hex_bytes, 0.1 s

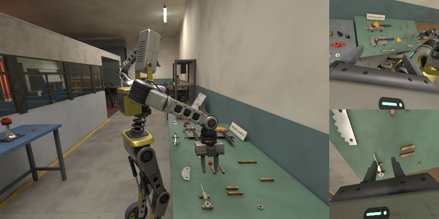R 182 400 601, 6 100 -7, 100 -6 -2, 39. L -68 -78 1383, 63 70 -35, -37 -14 -92, 110. Base. Camera 495, -1 22 98, 100 2 0

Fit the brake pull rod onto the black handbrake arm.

72A788810829835809A41800800800800800800000800800800
